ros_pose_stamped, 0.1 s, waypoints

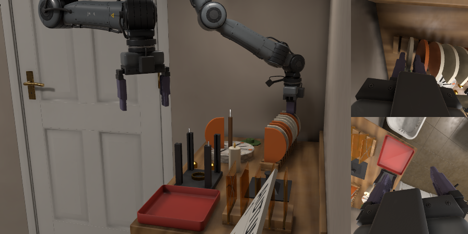R 160 -350 1120, 0 0 -100, -78 -62 0, 94. L 469 385 930, 0 0 -100, -14 -99 0, 22. Base. Camera 542 -1247 1310, -31 92 -23, 95 31 -3
right_pose: {position: {x: 0.1601, y: -0.3503, z: 1.1195}, orientation: {x: 0.900, y: -0.435, z: 0.001, w: 0.001}}
right_gripper: {position: 0.0940}
left_pose: {position: {x: 0.4690, y: 0.3849, z: 0.9300}, orientation: {x: 0.998, y: -0.071, z: 0.000, w: 0.000}}
left_gripper: {position: 0.0216}
base: {forward: 0.0000, left: 0.0000, turn_left: 0.000}

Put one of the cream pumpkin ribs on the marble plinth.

right_pose: {position: {x: 0.1599, y: -0.3501, z: 1.1195}, orientation: {x: 0.900, y: -0.435, z: 0.001, w: 0.001}}
left_pose: {position: {x: 0.4690, y: 0.3849, z: 0.9200}, orientation: {x: 0.997, y: -0.075, z: 0.001, w: 0.002}}
base: {forward: -0.0003, left: 0.0000, turn_left: 0.000}
